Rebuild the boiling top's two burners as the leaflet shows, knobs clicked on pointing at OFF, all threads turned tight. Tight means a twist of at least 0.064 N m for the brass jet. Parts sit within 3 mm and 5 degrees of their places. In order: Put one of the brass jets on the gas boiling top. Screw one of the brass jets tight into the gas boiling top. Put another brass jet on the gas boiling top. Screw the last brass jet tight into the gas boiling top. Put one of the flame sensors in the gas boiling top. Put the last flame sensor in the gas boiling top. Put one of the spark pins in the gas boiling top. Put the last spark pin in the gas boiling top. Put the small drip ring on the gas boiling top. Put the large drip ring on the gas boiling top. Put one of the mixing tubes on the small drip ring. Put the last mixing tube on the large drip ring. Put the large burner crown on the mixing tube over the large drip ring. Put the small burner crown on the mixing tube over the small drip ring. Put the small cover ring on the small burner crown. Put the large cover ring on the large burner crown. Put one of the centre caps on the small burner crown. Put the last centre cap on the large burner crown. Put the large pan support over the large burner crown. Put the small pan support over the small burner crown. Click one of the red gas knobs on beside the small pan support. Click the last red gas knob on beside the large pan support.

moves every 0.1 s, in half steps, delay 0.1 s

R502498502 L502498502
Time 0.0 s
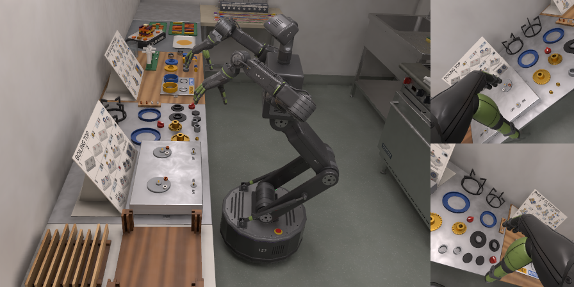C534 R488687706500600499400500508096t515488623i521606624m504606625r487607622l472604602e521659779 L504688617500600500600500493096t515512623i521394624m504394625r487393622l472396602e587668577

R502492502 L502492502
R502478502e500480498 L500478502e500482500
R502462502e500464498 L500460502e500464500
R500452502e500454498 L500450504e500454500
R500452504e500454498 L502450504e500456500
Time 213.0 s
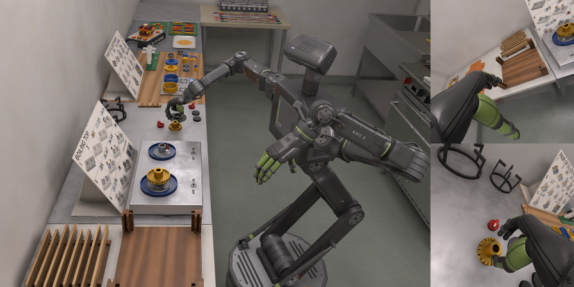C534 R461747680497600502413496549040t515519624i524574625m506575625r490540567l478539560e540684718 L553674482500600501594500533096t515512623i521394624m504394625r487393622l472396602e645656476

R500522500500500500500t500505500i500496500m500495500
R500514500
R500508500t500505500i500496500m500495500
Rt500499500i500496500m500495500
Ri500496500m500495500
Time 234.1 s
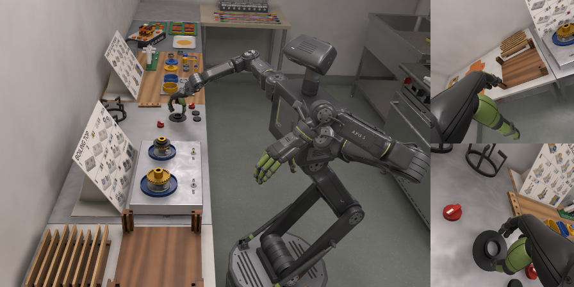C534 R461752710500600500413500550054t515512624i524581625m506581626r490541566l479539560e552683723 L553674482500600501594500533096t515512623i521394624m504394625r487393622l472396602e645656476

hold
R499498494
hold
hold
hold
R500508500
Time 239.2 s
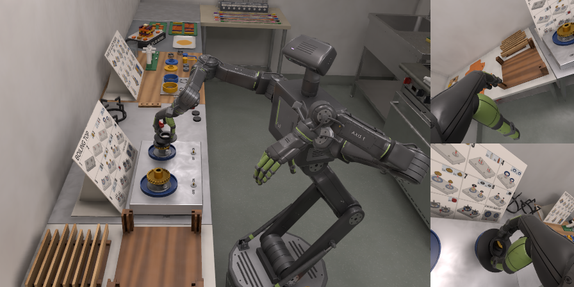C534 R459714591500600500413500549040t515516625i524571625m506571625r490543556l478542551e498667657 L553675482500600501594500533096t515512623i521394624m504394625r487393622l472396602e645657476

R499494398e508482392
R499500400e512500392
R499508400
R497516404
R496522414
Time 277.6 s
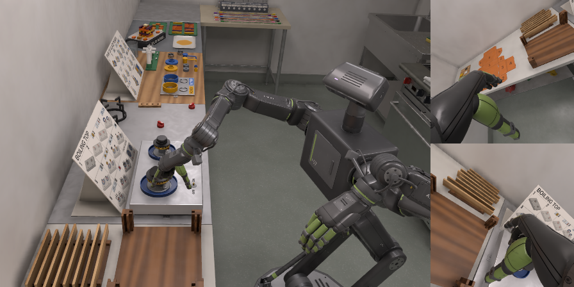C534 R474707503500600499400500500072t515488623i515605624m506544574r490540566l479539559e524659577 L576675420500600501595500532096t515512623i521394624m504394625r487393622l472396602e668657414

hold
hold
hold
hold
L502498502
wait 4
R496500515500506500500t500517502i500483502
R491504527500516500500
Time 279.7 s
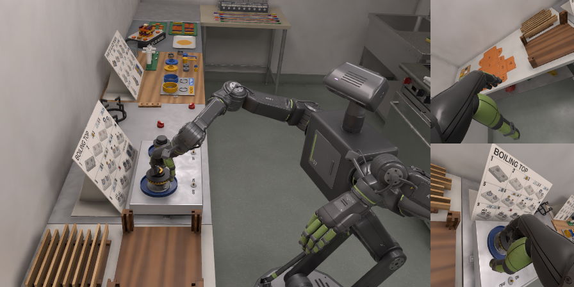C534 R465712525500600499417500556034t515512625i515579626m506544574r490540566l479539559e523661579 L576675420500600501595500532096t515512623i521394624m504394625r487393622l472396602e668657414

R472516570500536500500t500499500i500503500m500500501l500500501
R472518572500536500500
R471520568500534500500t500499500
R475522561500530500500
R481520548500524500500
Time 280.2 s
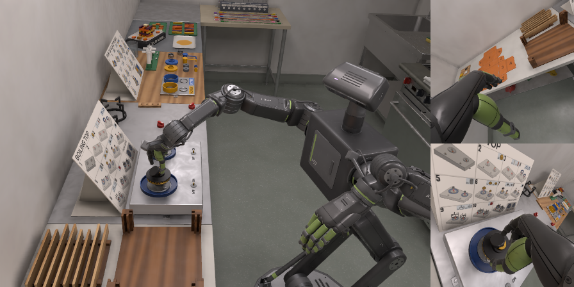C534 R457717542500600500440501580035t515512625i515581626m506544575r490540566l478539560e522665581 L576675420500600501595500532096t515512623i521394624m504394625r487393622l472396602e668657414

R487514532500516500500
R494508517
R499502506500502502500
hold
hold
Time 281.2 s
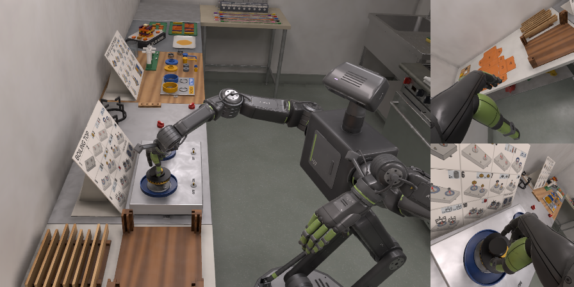C534 R454725548500600500449500586035t515512625i515581626m506544575r490540566l478539560e521670581 L576675420500600501595500532096t515512623i521394624m504394625r487393622l472396602e668657414

R502506502t500505500i500495500
Rt500504500i500495500
Rt500504500i500494500
Rt500505500i500494500
Rt500501500i500498500
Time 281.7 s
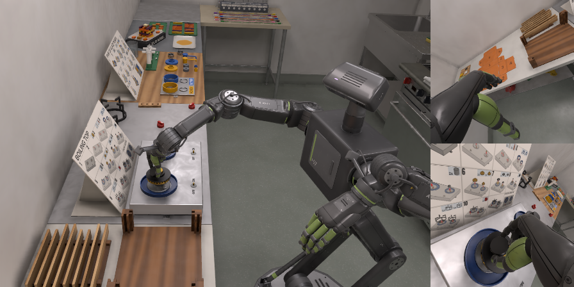C534 R454727548500600500449500586025t515519625i515574626m506544575r490540566l478539560e521671581 L576675420500600501595500532096t515512623i521394624m504394625r487393622l472396602e668657414

Rt500505499i500495499m500500499l501500499
Rt501509498i501490498m500500497r501500497l501500497
hold
Rt501510498i501490498m500500497r500500497l501500497
Rm500500497r500500497l501500498
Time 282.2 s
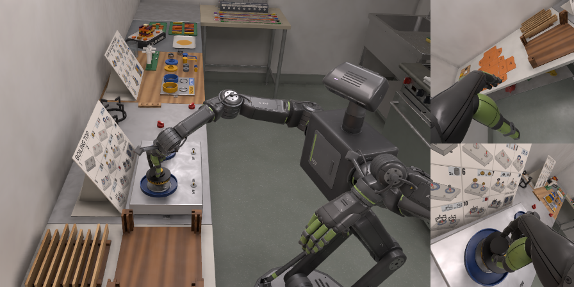C534 R454727548500600500449500586023t515520624i515573626m506544572r490540563l479539557e521671581 L576675420500600501595500532096t515512623i521394624m504394625r487393622l472396602e668657414

Ri501490498m500500497r500500497l501500498
Rm500500497r500500497l500500498
hold
Rm500500497r500501497l500500498
R500496504
R500492504m500500497l500501498
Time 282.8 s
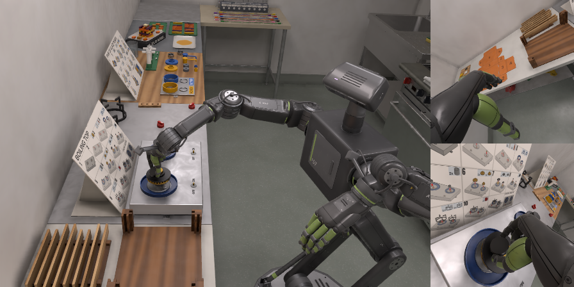C534 R454727548500600500449500586023t515520624i515572625m506544567r490540559l479539554e521671581 L576675420500600501595500532096t515512623i521394624m504394625r487393622l472396602e668657414

R498490502500502500500r499501499
R498492502
Rm500501498r500501499l500501499
hold
hold
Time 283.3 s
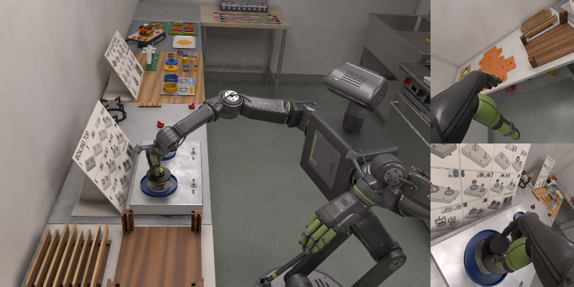C534 R454726548500600500449500586023t515520624i515572625m506544563r490541557l478541551e521670580 L576675420500600501595500532096t515512623i521394624m504394625r487393622l472396602e668657414

R502486502r499501499l500501500
R504476504
R511468509
R520470520
R537474540
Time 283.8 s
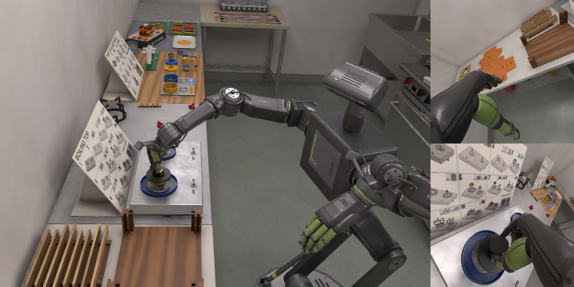C534 R455721548500600500449500586024t515520624i515572625m506545562r490542556l478542551e521668582 L576675420500600501595500532096t515512623i521394624m504394625r487393622l472396602e668657414

R553486560
R560506572
R561530576
R556546570
R552556567
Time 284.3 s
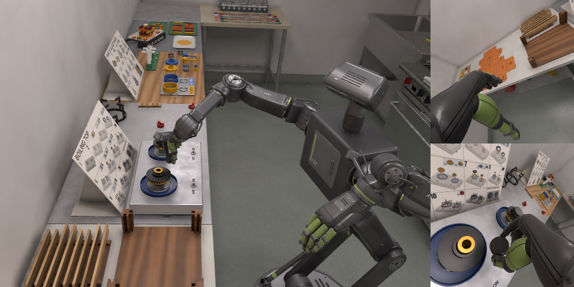C534 R469723565499600500449500586024t515520624i515572625m506545562r490542556l478542551e524665604 L576674420500600501595500532096t515512623i521394624m504394625r487393622l472396602e668657414

R551558559
R548552553
R539540540
R527528527
R513512513
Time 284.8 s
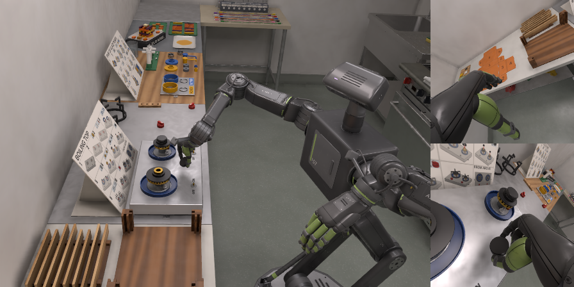C534 R481737578500600500449500586024t515520624i515572625m506545562r490542556l478542551e530671621 L576674420500600501595500532096t515512623i521394624m504394625r487393622l472396602e668657414

R507502505
R502498502
hold
hold
R500504502
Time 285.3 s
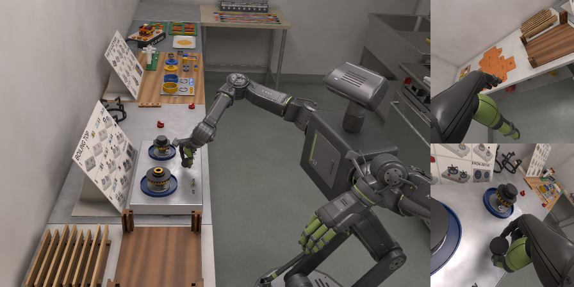C534 R482738579500600500449500586024t515520624i515572625m506545562r490542556l478542551e530672623 L576675420500600501595500532096t515512623i521394624m504394625r487393622l472396602e668657414

R500510500
R502512500
R502510502
R502508502
R500508502t500509499r500501500
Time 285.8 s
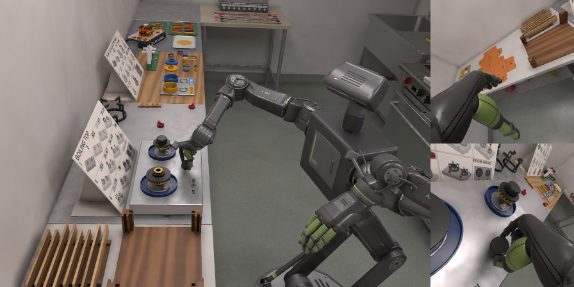C534 R482741579500600500449500586023t515520624i515572625m506545562r490542556l478542551e530673622 L576675420500600501595500532096t515512623i521394624m504394625r487393622l472396602e668657414

R500508502
R502508502
R502506502
hold
hold
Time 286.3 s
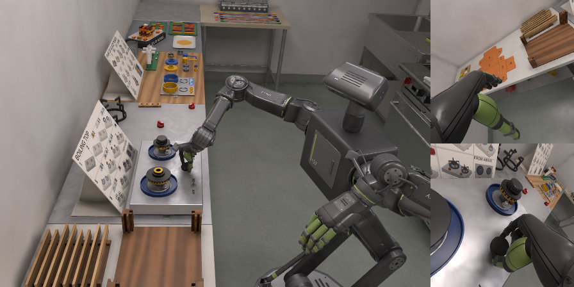C534 R482743579500600500449500586024t515520625i515572625m506545562r490543556l478542551e530674622 L576675420500600501595500532096t515512623i521394624m504394625r487393622l472396602e668657414

hold
Rt500505499i500495499
R502498500t500499500i500499500
Rt500498500i500502500
Rt500496500i500504500
R500488502t500493500i500509500m500499503r500499502l500499501
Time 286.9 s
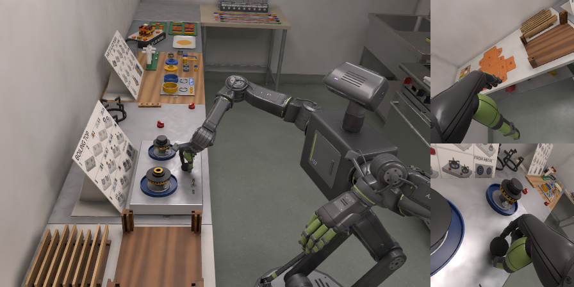C534 R482743579500600500449500586027t514517625i515574625m506545562r490543556l478542551e530674622 L576675420500600501595500532096t515512623i521394624m504394625r487393622l472396602e668657414

R500478502i500508500m500499507r500500504l501498505
R502472502t500497500i500504500m500498507r500499504l500499503
R502476502t501500500m500500506r500499503l501498503
R502484502m500500505r500497504l501498503
Rr500498504
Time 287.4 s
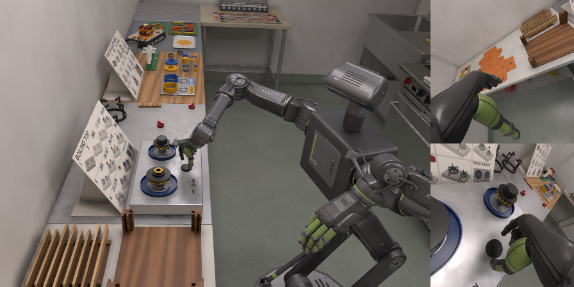C534 R482738579500600500449500586035t515512625i515581625m506543571r490541561l478539555e530672622 L576675420500600501595500532096t515512623i521394624m504394625r487393622l472396602e668657414

Rr500499504
Rm500500501l500500502
hold
Rt500497501i501504501m500500505
Rt500490501i503512501m499504522
Rt500482500i505518500m498527543
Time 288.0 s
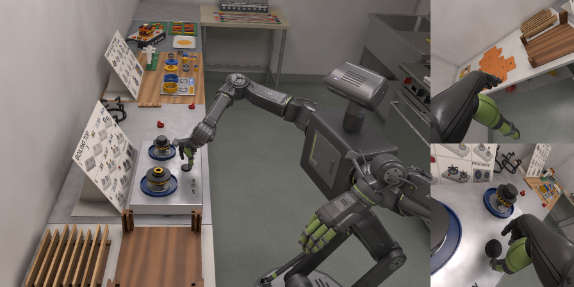C534 R482738579500600500449500586037t515511625i515583626m506543575r490540566l478538559e530672623 L576675420500600501595500532096t515512623i521394624m504394625r487393622l472396602e668657414

Rt500481498i506518498m500552543
Rt500486497i506512498m501555525l500501501
Rm502536506
Rm501516500
Rl501500500
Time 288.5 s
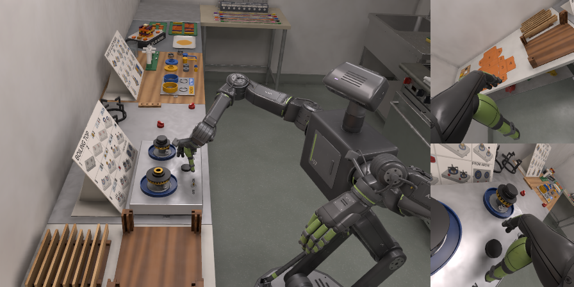C534 R482738579500600500449500586096t515489623i523605625m506601626r490540566l478539560e530672623 L576675420500600501595500532096t515512623i521394624m504394625r487393622l472396602e668657414

hold
hold
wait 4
R500498502500492500500t500514502i500491501m500492500
R500500502500484500500t500517502i500488501m500488500
R500500502500478500500t500515501i500489500m500489500
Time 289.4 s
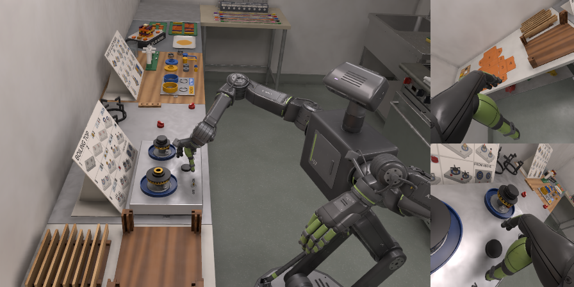C534 R482738579500600500446500584090t515495624i524598626m506601626r490540566l479539560e530672623 L576675420500600501595500532096t515512623i521394624m504394625r487393622l472396602e668657414

R500498500500472500500t500510500i500491500m500489500
R502498500500466500500t500511500i500490500m500488500e515492523
R500498502500464500500t500506500i500490500m500488500
R500498502500466500500t500504500i500492500m500494500
R502498502500466500500t500503500m500495500
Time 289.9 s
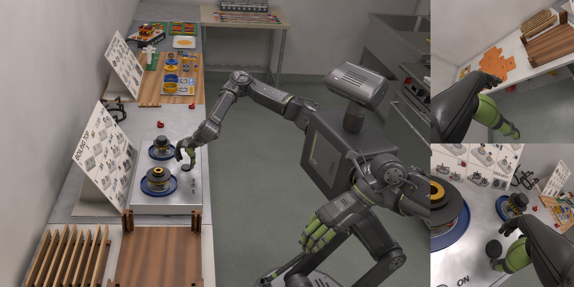C534 R481738579500600500424500565055t515512625i524582626m506582626r490540566l479539560e534671628 L576675420500600501595500532096t515512623i521394624m504394625r487393622l472396602e668657414

R502498502500466500500
R502498500500470500500t500500499i500498499
R502498500498478500500t500505499i500496499m500496499r500501498l500500498
R500498500498484502500t500501500i500500499m500499500r500501500l500500499
Ri500502500r500500501l500500501
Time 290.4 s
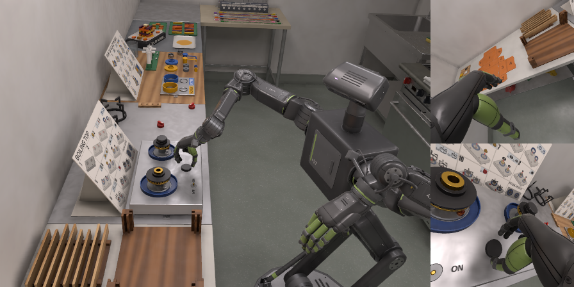C534 R481738579500600500410500544046t515516624i524576625m506577625r490540565l479539559e538672634 L576674420500600501595500532096t515512623i521394624m504394625r487393622l472396602e668657414

R502500502500498500500m500501500l500500501
hold
hold
R500508502
R500518502
R502522500
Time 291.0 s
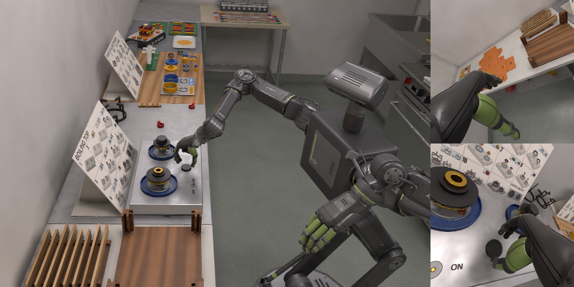C534 R481739579500600500409499541048t515515625i524578625m506578625r490540566l478539560e539672635 L576675420500600501595500532096t515512623i521394624m504394625r487393622l472396602e668657414

R502518500t500506500i500495500m500495500
R500512502
R500506502t500505500i500496500m500495500
Rt500499500i500496500m500495500
R502502502i500496500m500501500
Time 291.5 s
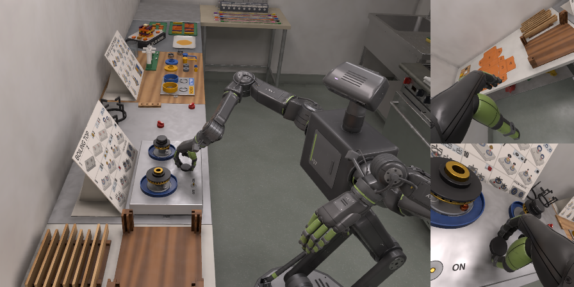C534 R481743579500600500409499541039t515519625i524574625m506574625r490540566l478539560e538674635 L576674420500600501595500532096t515512623i521394624m504394625r487393622l472396602e668657414

Ri500496500m500501500
Rt500503499i500501500m500498499
Rt500508499i500498500m500495499r500500498l501500499
Rt501512498i499496499m500493498r500500497l501500497
Rt501512498i499495499r500500497
Rt501512498i499494499r500500497l501500497
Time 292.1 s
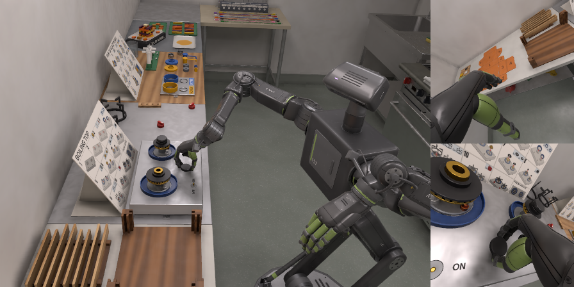C534 R482743579500600500409499541037t515520624i524572625m506572625r490540564l479539558e538674635 L576675420500600501595500532096t515512623i521394624m504394625r487393622l472396602e668657414

Rm500494499r500500497
R500500500r500500497l500500498
R500498500r500500497l500500498
R500496500
R500494502r500501497l500501498
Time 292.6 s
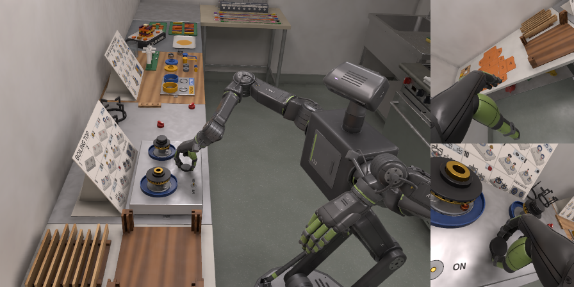C534 R482743579500600500409500541037t515520624i524571625m506572625r490540559l479539554e538674635 L576675420500600501595500532096t515512623i521394624m504394625r487393622l472396602e668657414

R502488502
R502480500
R498472496500496500500r500501499l500501499
R489468489500490500500
R477454478500486500500
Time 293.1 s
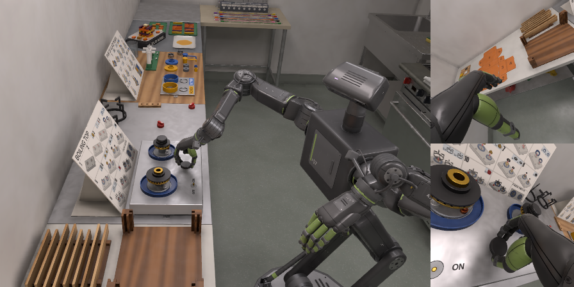C534 R481739578500600500408500539037t515520624i524571625m506572625r490541557l478541552e538673635 L576674420500600501595500532096t515512623i521394624m504394625r487393622l472396602e668657414

R466442466500482500500r499501499l500501499
R457436455500478500500e482470468
R452436447500478500500e479468460
R451446439500476500500e474474451
R448458433498474500500
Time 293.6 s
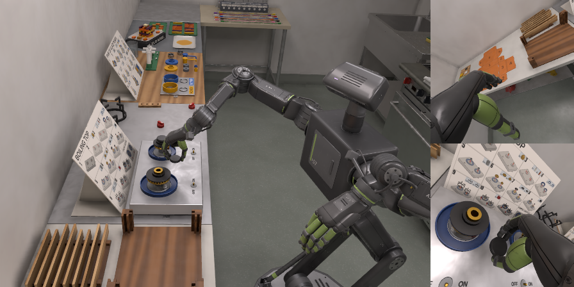C534 R470724567500600501402500522037t515520624i524571625m506572625r490542556l478542551e535667628 L576675420500600501595500532096t515512623i521394624m504394625r487393622l472396602e668657414

R450478433498474502500
R455498437500476502500
R464508452500480502500
R479510470498488500500
R490508487498494500500
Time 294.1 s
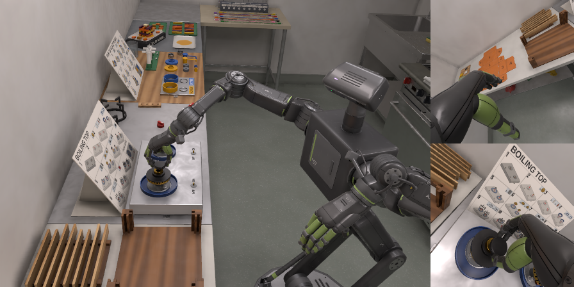C534 R458721550500600501400500501037t515520624i524572625m506572625r490542556l478542551e528665614 L576675420500600501595500532096t515512623i521394624m504394625r487393622l472396602e668657414

hold
hold
hold
R502504504
R504508504500500502500
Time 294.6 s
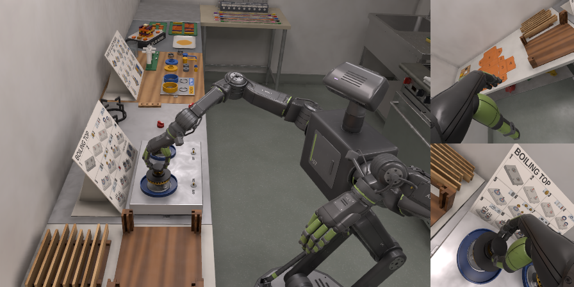C534 R457722549500600500400500499037t515520624i524572625m506572625r490542556l478542551e527666613 L576675420500600501595500532096t515512623i521394624m504394625r487393622l472396602e668657414

R504506504
R502500502
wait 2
R502504502
R502508502
R500506502
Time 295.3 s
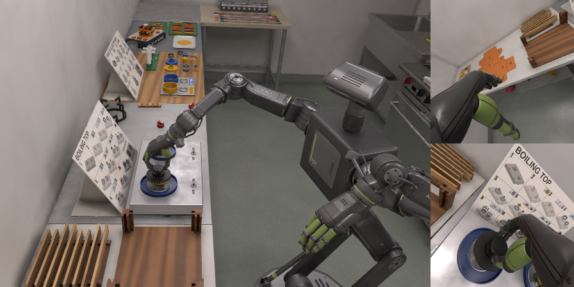C534 R457724549499600500400499499037t515520624i524572625m506572625r490542556l478542551e527667613 L576675420500600501595500532096t515512623i521394624m504394625r487393622l472396602e668657414

hold
hold
R500500504
R501500506498500500500
R501500506492500499500
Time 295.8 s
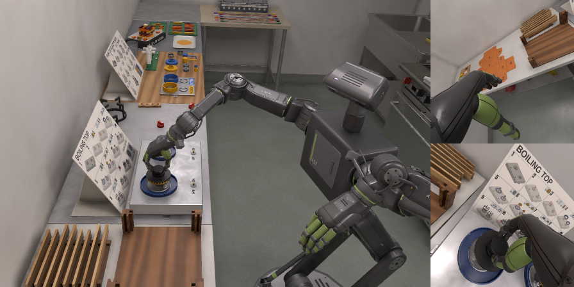C534 R457725549499600500400499499037t515520624i524571625m506572625r490542556l478542551e527667613 L576675420500600501595500532096t515512623i521394624m504394625r487393622l472396602e668657414

R501500508486500498500
R501500506488500497500
hold
hold
hold
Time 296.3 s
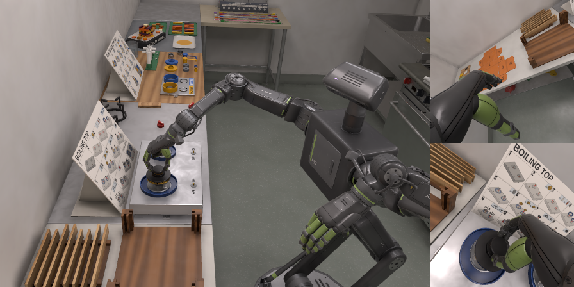C534 R457725550500600493400500499037t515520624i524571625m506572625r490542556l478542551e528669616 L576675420500600501595500532096t515512623i521394624m504394625r487393622l472396602e668657414

R502504502
R502508502t500509499i500496499m500496499r500501500
R502502502t500503500i500499500m500498500
R500494502t500499500i500501500m500501500r500499500
R502486502502500500500t500497500i500503500m500503500r500499500
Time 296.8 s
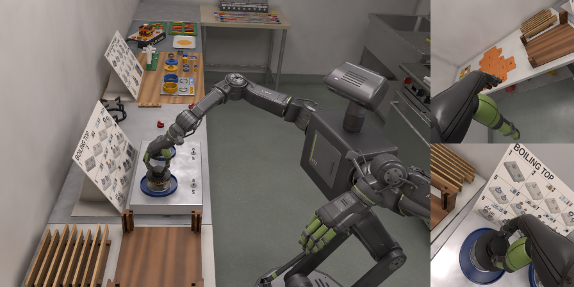C534 R457725550500600493400500499038t515519625i524572625m506572626r490543556l478542551e528669616 L576675420500600501595500532096t515512623i521394624m504394625r487393622l472396602e668657414

R502480500506500499500t500497500i500504500m500504500
R504480498508500501500
R504486498510500501500t500499500i500502500m500502500r500499502l501498504
R504492500508500501500r500499506l500499503
Rr500499505l501498505
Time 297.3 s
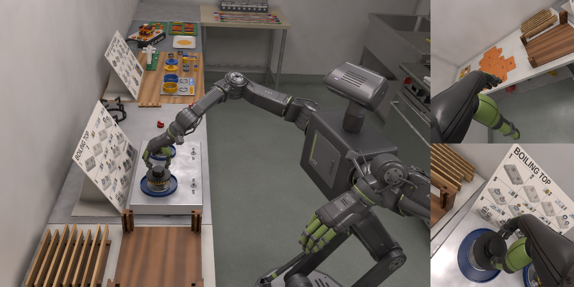C534 R458722549500600499400500499045t515516624i524576625m506576626r490541558l478541553e527667614 L576675420500600501595500532096t515512623i521394624m504394625r487393622l472396602e668657414

Rl500500503
Rt500507500i500494500m500493500r500500505l501499505
Rt500512500i500488500m500487500
Rt500512500i500488500m500487500
Rt500510500i500494500m500494500
